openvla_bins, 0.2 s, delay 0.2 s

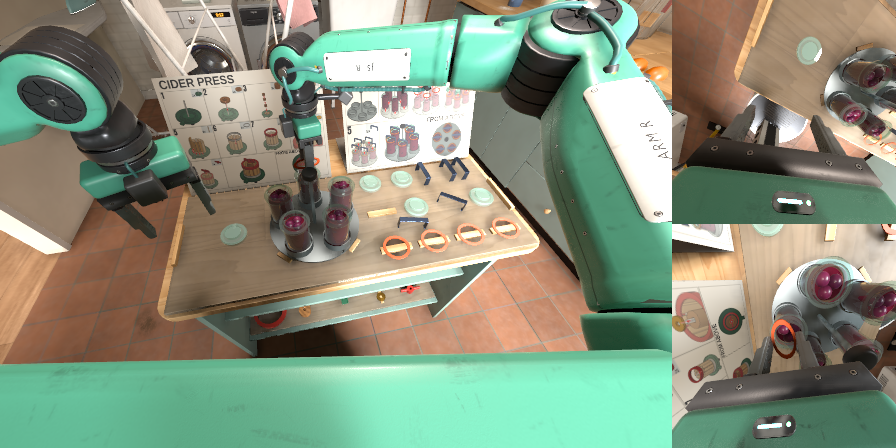R -70 -155 595, 0 60 80, 36 75 -56, 34. L -252 -11 402, 0 60 80, 85 -42 31, 82. Camera 540, 0 -60 -80

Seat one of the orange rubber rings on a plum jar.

112 147 115 128 128 128 77 111 123 131 128 128 128 191
